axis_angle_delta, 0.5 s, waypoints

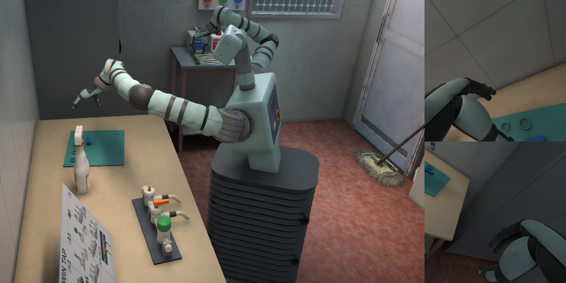R 399 -362 332, -1 0 -100, 100 -1 -1, 29, tips 13 18 105, 20 60 105, 5 60 105. L 728 103 184, 20 -17 -97, -66 -75 0, 81, tips 12 11 103, 20 -89 104, 5 -89 105. Base. Camera -94 1502 973, 18 -85 -50, -97 -25 8

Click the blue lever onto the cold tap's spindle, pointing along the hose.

right position: 0.0 0.0 0.0; gripper: 2.9; thumb: 0.0 0.0 0.0; index: 0.0 0.0 0.0; middle: 0.0 0.0 0.0
left position: 0.0 0.0 -3.4; gripper: 6.1; thumb: 0.0 -1.5 0.1; index: 0.0 1.5 0.0; middle: 0.0 1.4 0.0
base: 0.0 0.0 0.0
